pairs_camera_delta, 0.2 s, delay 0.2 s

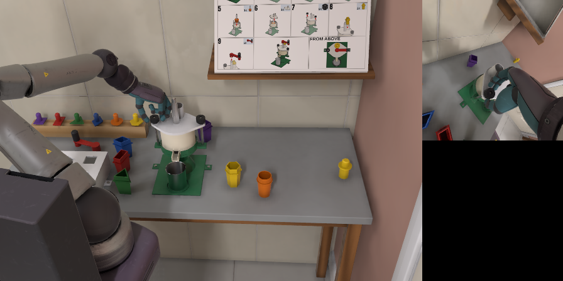R -170 -70 1347, 6 81 59, 96 -21 20, 30, tips 15 24 124, 24 69 125, 6 69 125, -10 40 64, -21 39 59. Base. Camera 952, -5 -79 -61

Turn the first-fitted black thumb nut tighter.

position x=-1 y=+0 z=+1 rotation rx=+0.0 ry=-2.1 rz=-2.0 grip=+1 thumb thumb_x=+0 thumb_y=+0 thumb_z=+0 index index_x=+0 index_y=-1 index_z=+0 middle middle_x=+0 middle_y=+0 middle_z=+0 ring ring_x=+0 ring_y=+0 ring_z=+1 little little_x=+0 little_y=+0 little_z=+0
